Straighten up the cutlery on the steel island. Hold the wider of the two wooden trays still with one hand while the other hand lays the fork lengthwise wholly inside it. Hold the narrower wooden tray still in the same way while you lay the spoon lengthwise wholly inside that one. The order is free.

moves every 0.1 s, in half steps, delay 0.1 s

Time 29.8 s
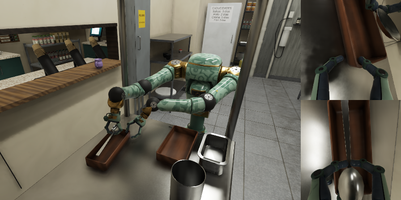C526 R460616402488594467406500533002t500491584i500504584e491589473 L477624415439572467425462554024t500518596i500483596e567593438

Lt500495500i500504500
Lt500495500i500504500
Lt500495500i500504500
Lt500499500i500504500
Lt500501500i500504500
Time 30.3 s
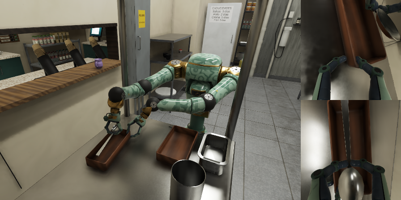C526 R460616402488594467406500533002t500491584i500504584e491588473 L477624415439572467425462554011t500511597i500489597e567593438

Lt500502500i500504500
Li500504500
Li500505500
Li500505500
Li500505500
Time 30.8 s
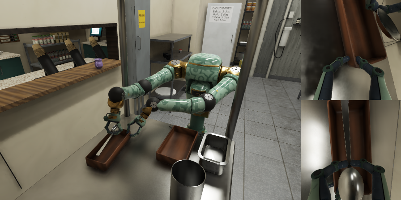C526 R460616402488594467406500533002t500491584i500504584e491588473 L477624415439572467425462554008t500513597i500494597e567593438

Lt500497499i500502499
Lt500491497i500511494
Lt500488496i500513492
Lt500490496
Lt500490496i500513493
Li500514492
Li500515492
Lt500489495i500515491
Li500516491
R504510507502502499500 Lt500488494i500516490
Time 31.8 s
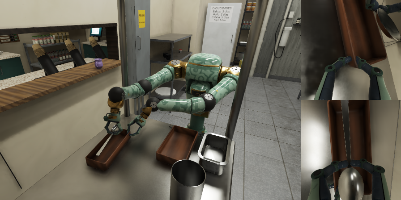C526 R460616402488594467406500533002t500491584i500504584e491589473 L477624415439572467425462554002t500510596i500497596e567593438

R507528512507504498500 Li500517490
R510542511509502498500 Lt500487494i500518489
R508544508
R505534505e512516493 Li500519488
R503524505 Lt500486493
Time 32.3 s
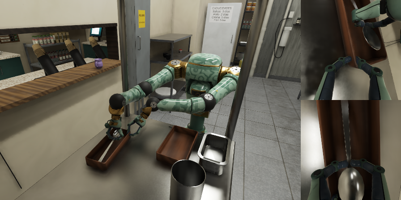C526 R461625403489595471406500535002t500491584i500504584e493593473 L477624415440572467425462554002t500510596i500497596e566593438

R505514503 Li500520487
R505504503
Lt500485492i500521486
hold
Rt500501499i500496498 Lt500484492i500522485
Rt500487507i500512506 Li500522484
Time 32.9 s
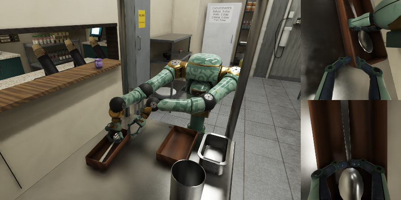C526 R461627403489595471406500535002t500491584i500504584e493594473 L477624415440572467425462554002t500510596i500497596e567593438

Rt500484507i500519507 Lt500484491i500523484
Rt500484506i500519506 Lt500484491i500523483
R505498503t500486505i500512506 Lt500483490i500525481
Rt500490503i500510505 Lt500481488i500527478
Ri500507505
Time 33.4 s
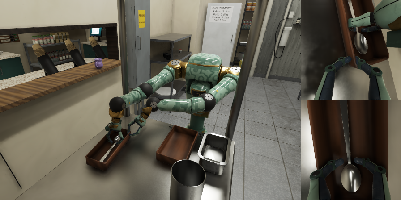C526 R461627403490595471406500535019t500481592i500512593e493594473 L477624415440572467425462554001t500509596i500497596e567593438

Ri500506504
Ri500505504 Li500526480
Ri500501502
hold
Rt500495500
Rt500495501i500499500
Rt500494501i500499499
R506490502t500493501i500498499
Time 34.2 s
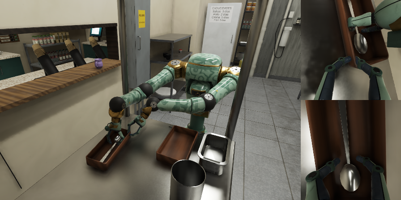C526 R461627403489595471406500535027t500476592i500514597e493594473 L477624415440572466425462554001t500509596i500497596e567593438

R506474502
R508458502t500494500i500498499 Li500527479
R510450503t500494500
R508458502
Rt500496500
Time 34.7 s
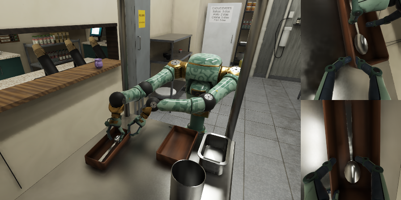C526 R461619403489595471406500535034t500467593i500512596e492590472 L477624415440572467425462554001t500509596i500497596e566593438

hold
R505498505
hold
hold
Lt500484491i500523483
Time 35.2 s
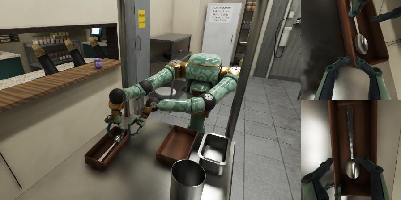C526 R461618403489595471406500535036t500464593i500511595e492590472 L477624415440572467425462554001t500509596i500497596e566593438

Lt500493497i500511494
Lt500501500i500499500
Lt500503500i500497500
Lt500504500i500495500
Lt500508500i500488500
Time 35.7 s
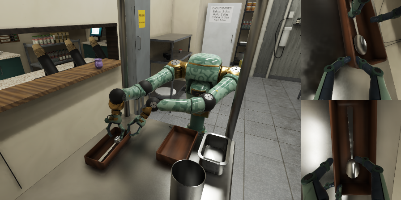C526 R461618403489595471406500535036t500464593i500511595e492590472 L477624415439572467425462554006t500512596i500495596e566593438

hold
Lt500502500
Li500496501
hold
hold
L506486502
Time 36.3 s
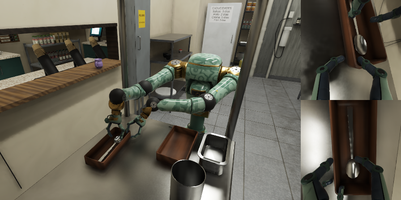C526 R461618403489595471406500535036t500464593i500511595e492590472 L477624415439572467425462554022t500517596i500484597e567593438

L505472503
L506460508
L510456511
L511462513
L511474515
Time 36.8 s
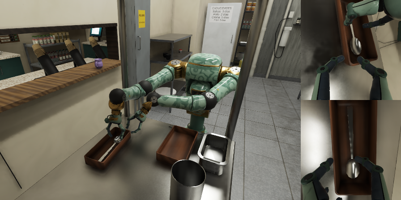C526 R461618403489595471406500535036t500464593i500511595e492590472 L478616416439572467425462554022t500516596i500484597e568589436

L508484510
hold
hold
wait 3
L506498502
L511498499498502499500
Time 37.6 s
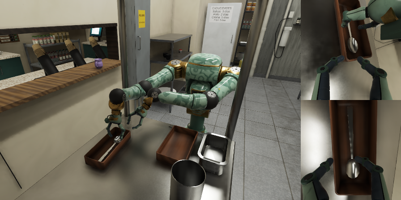C526 R461618403489595471406500535036t500464593i500511595e492590472 L479613418439572467425462554022t500516596i500484597e568589435

L518496496496506501500
L528496495493512502500
L539494494491514504500
L547494494489518503500e549524470
L559494497485520502500
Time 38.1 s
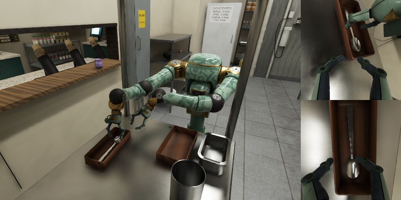C526 R461618403489595471406500535036t500464593i500511595e492590472 L485613416435569468431464562022t500516596i500484597e577592428

L570494500482522504500
R508498500 L504498499500500500500
R509498498
hold
hold
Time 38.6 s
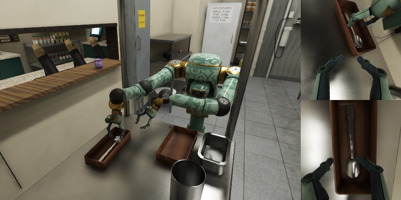C526 R462618403489595471406500535036t500464593i500511595e493589472 L488612417433568469435466568022t500516596i500484597e580593427

L504498499
hold
R506498502 Le493516511
Le488538522
Le483550533
L500498506e480550538
Le479546542
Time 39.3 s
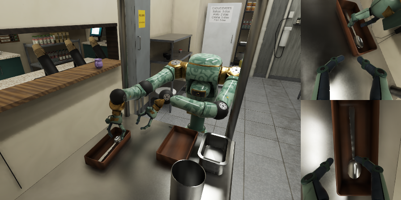C526 R462618402489595471406500535036t500464593i500511595e492590472 L489612416433568469435466568022t500516596i500484597e578600431

Le478540544
Le482530539
hold
hold
L501500502
